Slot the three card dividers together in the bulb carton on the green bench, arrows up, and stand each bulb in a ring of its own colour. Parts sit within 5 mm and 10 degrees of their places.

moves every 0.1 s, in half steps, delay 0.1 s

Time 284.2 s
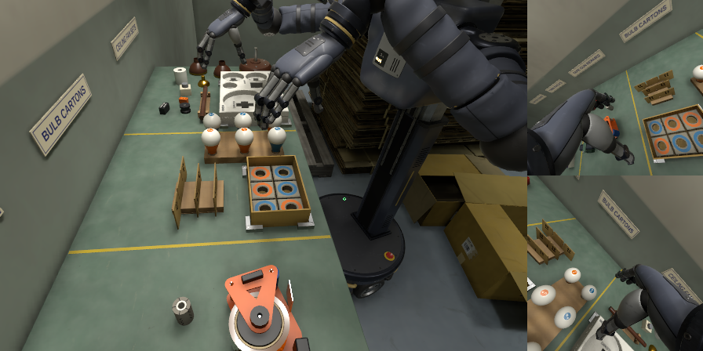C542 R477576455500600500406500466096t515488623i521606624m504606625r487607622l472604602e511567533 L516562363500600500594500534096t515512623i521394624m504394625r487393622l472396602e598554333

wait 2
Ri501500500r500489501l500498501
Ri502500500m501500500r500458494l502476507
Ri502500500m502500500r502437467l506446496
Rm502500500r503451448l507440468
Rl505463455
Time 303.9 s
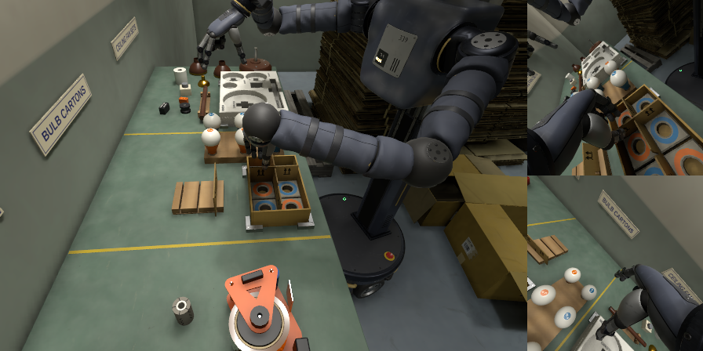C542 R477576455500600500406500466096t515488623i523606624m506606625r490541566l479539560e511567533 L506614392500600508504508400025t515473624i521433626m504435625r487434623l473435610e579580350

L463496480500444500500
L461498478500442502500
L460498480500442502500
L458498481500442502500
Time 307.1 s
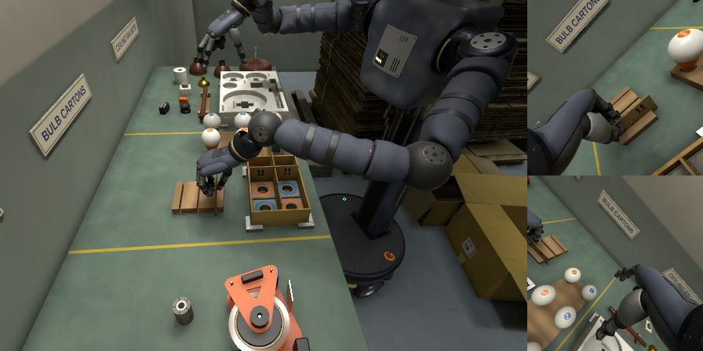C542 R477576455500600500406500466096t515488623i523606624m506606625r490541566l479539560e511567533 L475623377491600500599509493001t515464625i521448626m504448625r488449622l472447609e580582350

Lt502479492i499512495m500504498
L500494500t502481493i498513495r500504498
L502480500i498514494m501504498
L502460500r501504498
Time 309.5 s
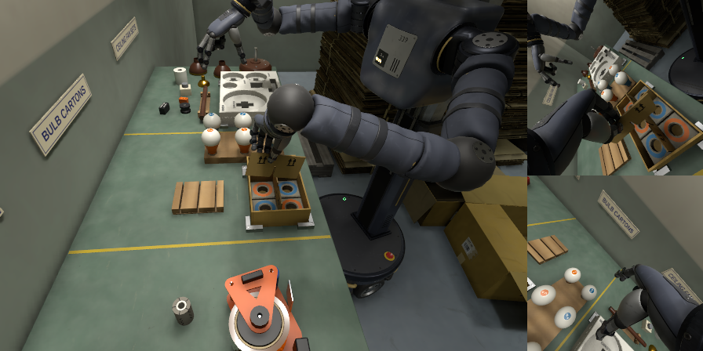C542 R477576455500600500406500466096t515488623i523606624m506606625r490541566l479539560e511567533 L510599376482598508493506400000t516461624i520448626m505449624r488453622l472451609e588572341

L516514500
L506504499t501482492r500502499
hold
hold
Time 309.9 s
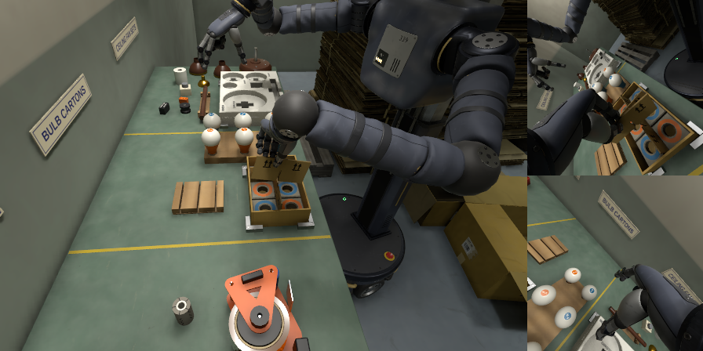C542 R477576455500600500406500466096t515488623i523606624m506606625r490541566l479539560e511567533 L513601376482598507492506401000t516461624i520448626m505449624r487453622l472451609e591574340

L500502502500502496500
L502506502497506494500
L502510502
L500516502500502498500
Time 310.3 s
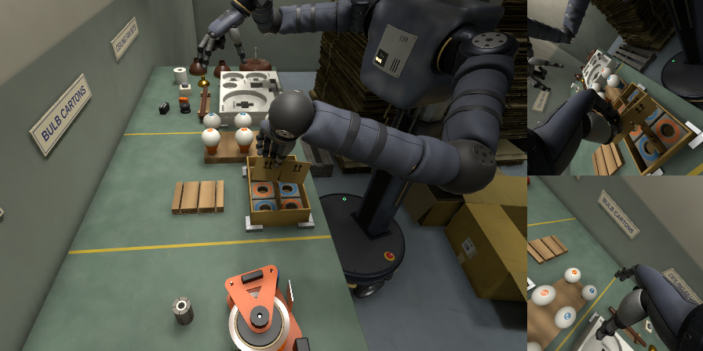C542 R477576455500600500406500466096t515488623i523606624m506606625r490541566l479539560e511567533 L513602376485599506489505401000t515461623i520448626m505449624r487453622l472451609e590574340

L500520502
L500522500
L500520500500500498500
L498518500500498496500
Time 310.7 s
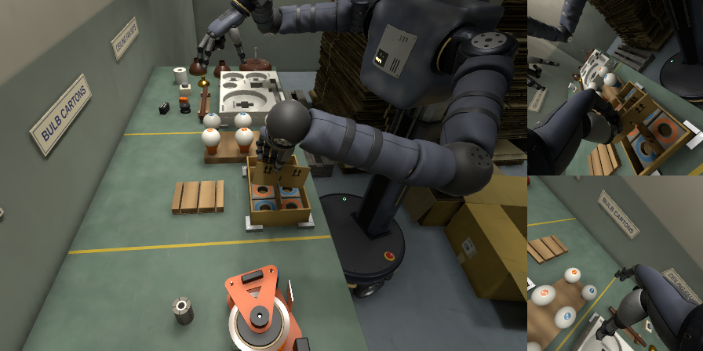C542 R477576455500600500406500466096t515488623i523606624m506606625r490541566l479539560e511567533 L514607376486599507489505401000t515461623i520448626m505449624r487453622l472451609e589575341

L496516500501498490500
L496514498502498486500
L496516498500500486500
L494520499500500486500
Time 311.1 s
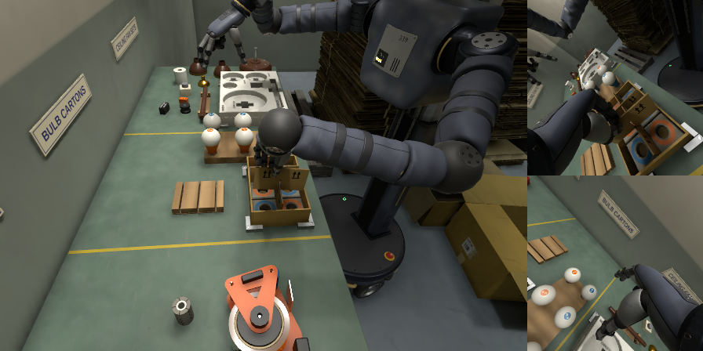C542 R477576455500600500406500466096t515488623i523606624m506606625r490541566l479539560e511567533 L513610377493599508491507401000t515461623i520448626m505449624r487452622l472451609e587576343

L494522499501500488500
L494524499501500492500
L498526498
L500528500
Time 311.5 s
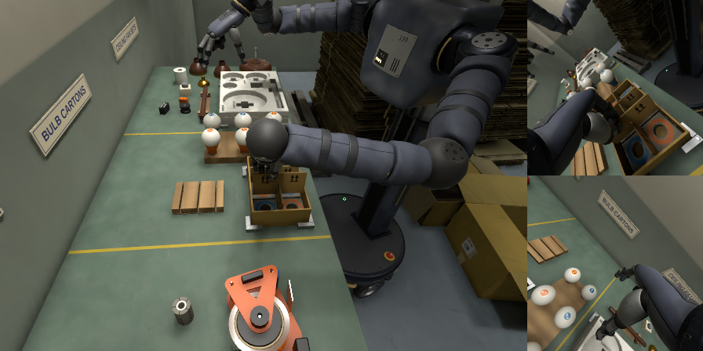C542 R477576455500600500406500466096t515488623i523606624m506606625r490541566l479539560e511567533 L512614376501600508491508401000t515461623i520448626m505449624r487452622l472451609e583577346

L500530500
L500528500
L500520498
Lt500482493i499514494r501503499
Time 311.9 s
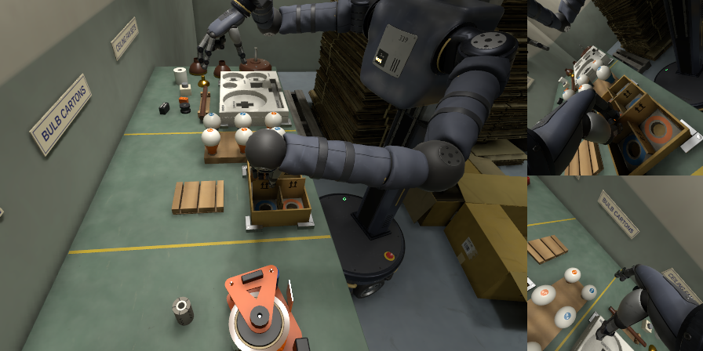C542 R477576455500600500406500466096t515488623i523606624m506606625r490541566l479539560e511567533 L512619377501600508491508401000t515461623i520448626m505449624r487452622l472451609e583579347

L502504500
hold
hold
L500510500498502500500
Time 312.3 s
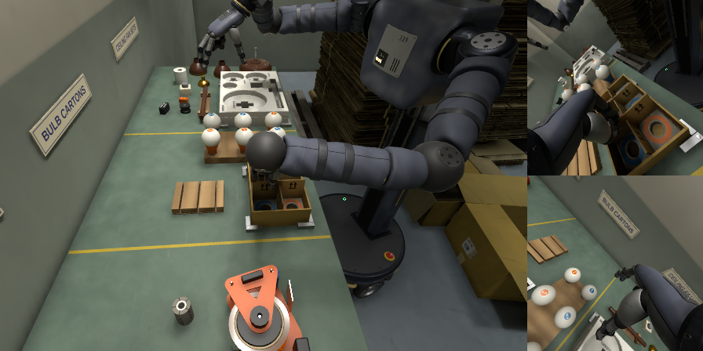C542 R477576455500600500406500466096t515488623i523606624m506606625r490541566l479539560e511567533 L512620376501600508491508401000t515461623i519448626m505449624r487453622l472451609e583579347

L498518500496502500500t501482493i500515494
L500522502e502500500
L500520502
Li503516493
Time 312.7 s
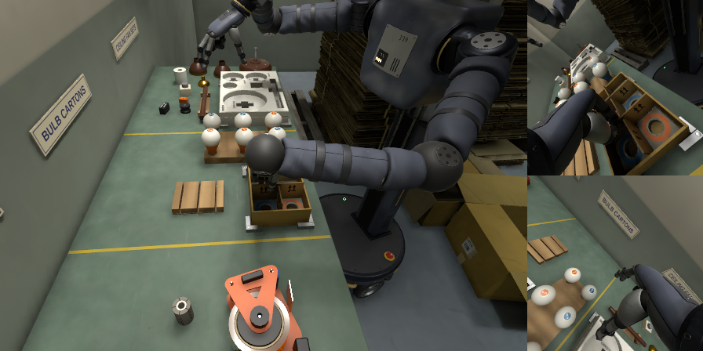C542 R477576455500600500406500466096t515488623i523606624m506606625r490541566l479539560e511567533 L512623377501600506490506401000t514462623i517449625m505450624r488453622l472451609e583580347

hold
hold
R511508491500496500500t500504501i500493501m500496500 Lt502486495i503513495m500502499r500502499
R528516481500490500500t500512501i500492501m500488500 L500504498t500495499i501504499m500501500r500501500
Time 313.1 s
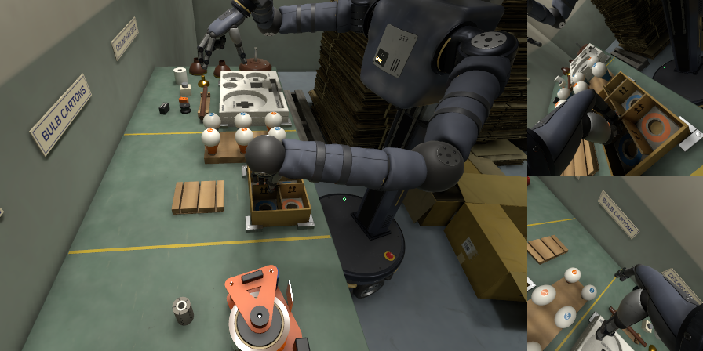C542 R477576455500600500406500466096t515488623i523605624m506606625r490541566l479539560e511567533 L512623377501600507490507401000t514462624i517449625m505450624r488453622l472451609e583580347

R548524466500482500500t500508501i501493501m500488500 Lt500501500i499499500m500499500r500499500l500499500
R563532457500474500500t500506500i501495500m500495500 L500502498t499502500i498498500m500498500r500498500l500497500
R575538449500470500500i500498500 L500486498t500503500i499496500m500496500r500495500l500496500
R578540447500470500500t500509501i500497500m500497500r500500499l500500499 L500464498t500504500i499496500m500495500r500495500l500495500
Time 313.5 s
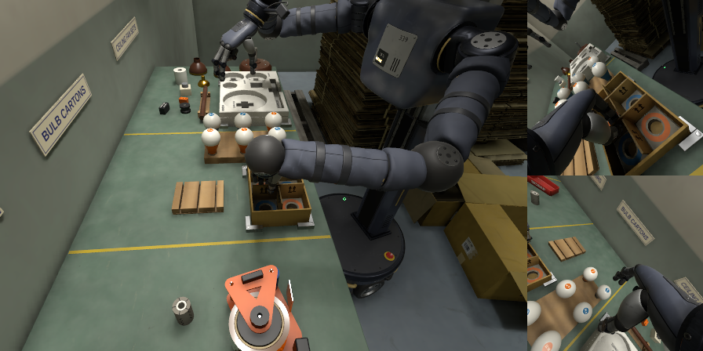C542 R488582447500600500413500452082t515498624i524595626m506595625r490541566l479539560e511570532 L512623377501600506490506401002t514464624i517446626m505448624r487452622l472449609e583580347

R580538447500470500500t500502500m500497500r500499500e502532468 L501436492500500502500t500511500i500487500m500486501r500481500l501487500
R583538448500470498500t500507500i500496500m500496500r500500499 L502422482500498502500t501508500i501489499r500482501l500487500
R581542449500468498500t500498500i500499500m501500500r500500501l501500500 L502430468498488500500i502490500m500491501r500488500l500491500
R575546451500468500500m500501500 L505450453498476498500i502496500m500496500l500492500
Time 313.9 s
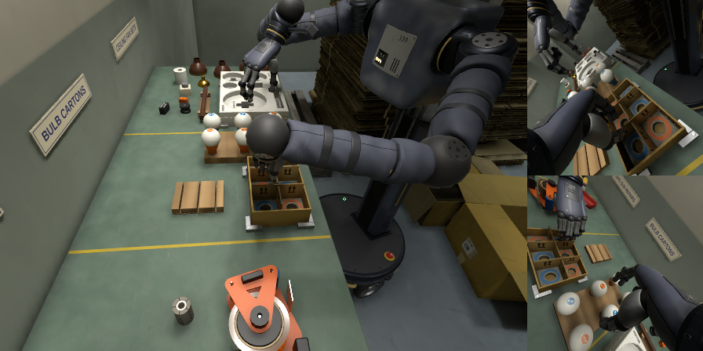C542 R506590436500600500426500433072t515505625i524592626m506592625r490540566l478539559e512576525 L512609374499600506492506401023t514473624i517435625m504435625r487433622l473436609e583575345

R556560461500478500500m500501500 L507460435498468498500i503498500
R535572476500490500500 L507460421498464498500
R517564490e517540504 L506460415498464498500l500499500e531470474
R506546497 L506460415498464500500
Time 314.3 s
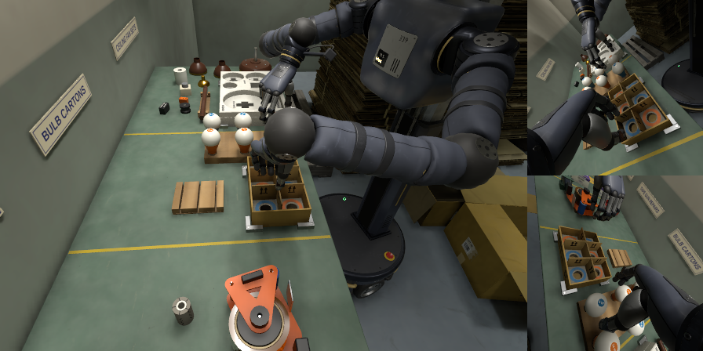C542 R517604429500600501436500423076t515501625i524592626m506593625r490540566l479539559e513583521 L513600359500600504516504401027t515474624i520432625m504432625r487432622l473429609e588570340

R500524500 L506460415498464500500
L508460413498464498500
L506460413498464498500
L506462415498464498500
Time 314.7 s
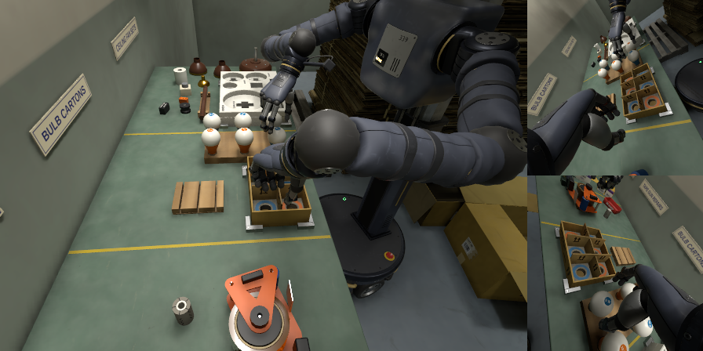C542 R517608428500600500436500424076t515501625i524592626m506593625r490540567l479539559e515587522 L515591340499600503542503409027t515474624i521432625m504432625r487432622l473429609e593564336

R500500502 L507460417496464498500
L506460415496464498500
L507462419496466500500
L506466425498468500500
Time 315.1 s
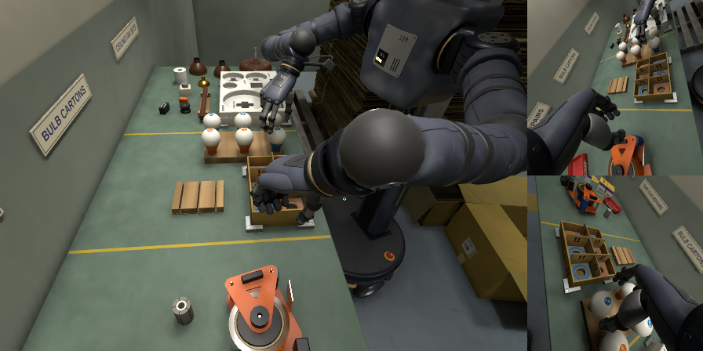C542 R517608429500600500435500424076t515501625i524592626m506593625r490540567l479539559e515587522 L516583321500600502565501424027t515474624i521432625m504432625r487432622l473429609e595558335

L505474441498474498500
L504482461498484498500
L500490482498492500500
hold
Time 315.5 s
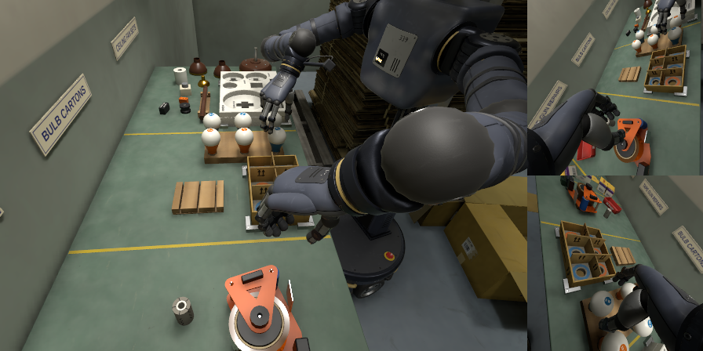C542 R517608428500600500435500424076t515501625i524592626m506593625r490540567l479539559e515587522 L517578310500600501577500436027t515474624i521432625m504432625r487432622l473429609e593553336

hold
hold
R500510500t500502500i500497500m500496500
R500524500500498500500t500503500i500496500m500495500
R498538500i500496500m500495500
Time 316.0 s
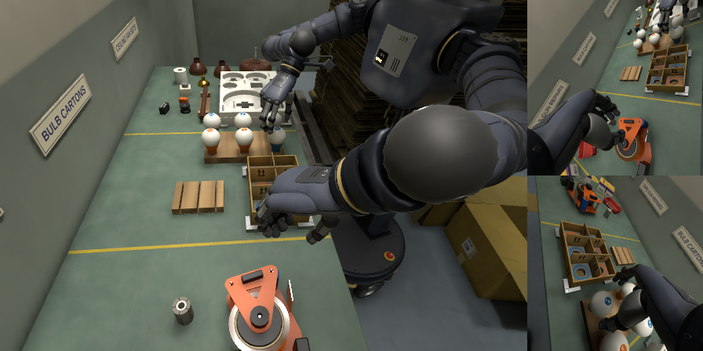C542 R517609428500600500436500424075t515501625i524592626m506592625r490540567l479539559e515587522 L517578310500600500577500436027t515474624i521432625m504432625r487432622l473429609e593552336

R498544502t500503500i500496500m500495500
R500540502i500496500m500495500
R500530500t500503500i500496500m500495500
R500516500t500503500i500496500m500495500
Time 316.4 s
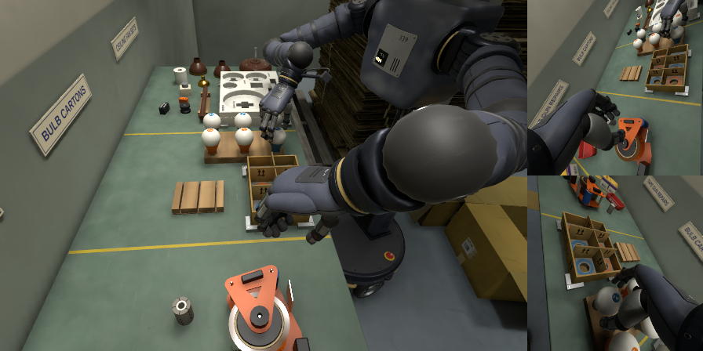C542 R517617429500600500436500423066t515505625i524586626m506585625r490540567l479539559e517591524 L517578310500600500577500436027t515474624i521432625m504432625r487432622l473429609e593552336

Rt500503500i500495500m500495500
Rt500503500i500495500m500495500
R502500500t500503500i500495500m500495500
Rt500503500i500495500m500495500
